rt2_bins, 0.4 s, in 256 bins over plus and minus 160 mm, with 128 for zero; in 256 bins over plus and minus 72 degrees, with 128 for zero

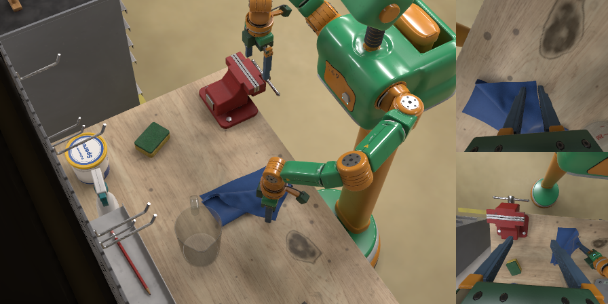R 283 -167 272, 0 0 -100, 0 100 0, 80. L 405 127 13, 1 0 -100, 75 67 0, 25. Camera 900 786 1602, -26 -47 -84, -87 49 0

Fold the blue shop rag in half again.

0 128 128 128 128 128 128 0 127 127 128 128 129 129 229
